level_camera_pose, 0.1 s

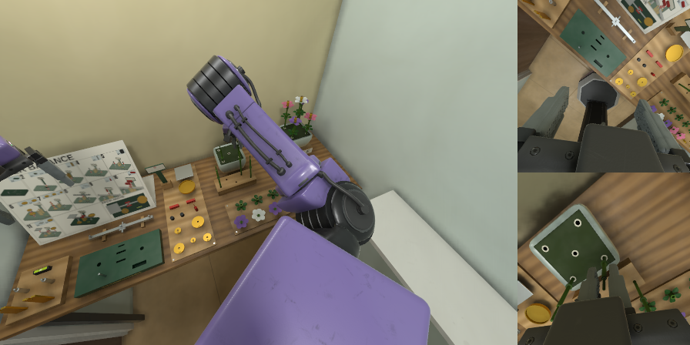R -93 585 608, 0 100 9, 100 0 -4, 17. L -443 325 190, 0 100 0, 57 0 82, 94. Base. Head -55 52. Camera 729, 0 79 61, 100 0 0
R477646402500600509600500496017 L389581298500600500557500582094 B500500500 E500500

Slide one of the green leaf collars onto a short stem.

R477641402500600509600500496021 L389581297 E501500
